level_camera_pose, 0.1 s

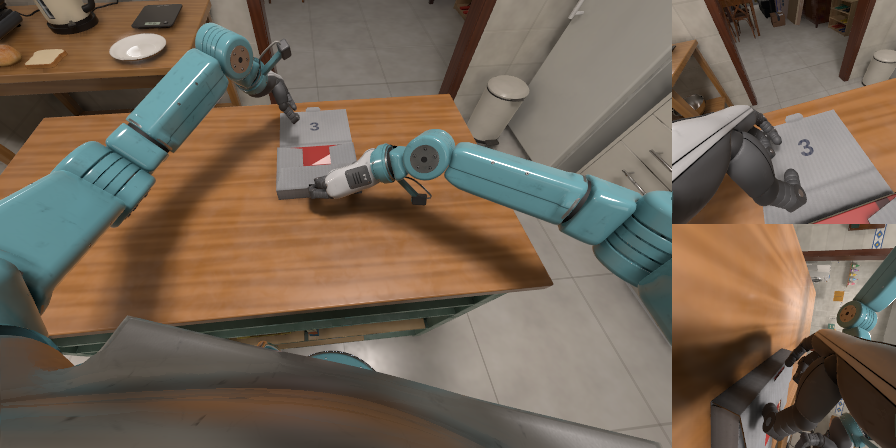R -13 422 361, -36 67 66, -88 0 -48, 40, tips 15 10 116, 15 85 118, 6 43 74. L -95 401 550, 51 85 -9, 21 -23 -95, 26, tips 16 -19 107, 16 -75 107, 6 -44 75. Base. Camera 462, 0 86 51, 100 0 0
R497605340464567566412500452040t500500500i500500500m500500500 L476600388551585491521477405026t500500500i500500500m500500500 B500500500

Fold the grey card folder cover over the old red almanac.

R496606340464567565413500451040t502499500 L475603400541591497527485405026i500501500
